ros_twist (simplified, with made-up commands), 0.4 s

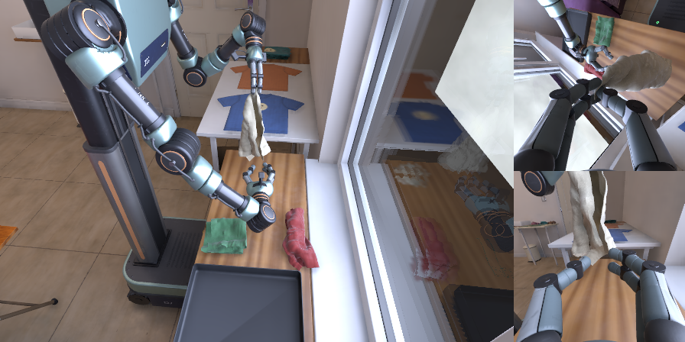R 436 -36 151, -10 99 -1, 99 10 0, 24, tips 0 -21 145, 12 21 146, -12 20 147. L 409 119 382, 11 -67 -74, -23 70 -67, 0, tips 0 2 145, 12 -5 147, -12 -2 146. Base. Camera 488 -839 846, -6 75 -66, 100 8 1

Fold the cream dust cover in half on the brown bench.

right_twist: {linear: {x: 0.030, y: 0.056, z: -0.012}, angular: {x: -0.21, y: -0.03, z: 0.01}}
right_gripper: {position: 0.019}
right_thumb: {thumb_x: 0.000, thumb_y: 0.000, thumb_z: 0.002}
right_index: {index_x: 0.000, index_y: 0.000, index_z: 0.001}
right_middle: {middle_x: 0.000, middle_y: 0.002, middle_z: 0.002}
left_twist: {linear: {x: 0.000, y: 0.000, z: 0.000}, angular: {x: 0.00, y: 0.00, z: 0.00}}
left_gripper: {position: 0.000}
left_thumb: {thumb_x: 0.000, thumb_y: 0.000, thumb_z: 0.000}
left_index: {index_x: 0.000, index_y: 0.000, index_z: 0.000}
left_middle: {middle_x: 0.000, middle_y: 0.000, middle_z: 0.000}
cmd_vel: {linear: {x: 0.000, y: 0.000}, angular: {z: 0.000}}
